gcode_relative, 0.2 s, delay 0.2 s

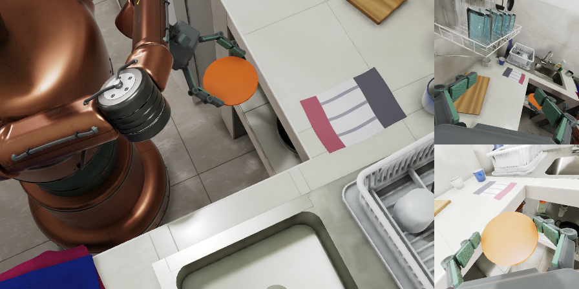R 490 185 930, 85 -1 -53, -2 -100 -1, 131. L 486 535 1258, 75 -46 -47, -50 -86 3, 138. Camera 740 -413 2113, -17 33 -93, 93 35 -5

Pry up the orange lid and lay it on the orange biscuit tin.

T1 G91 G1 X14.5 Y-5.8 Z-44.5 A-1.3 B-0.5 C-1.0 S116.0
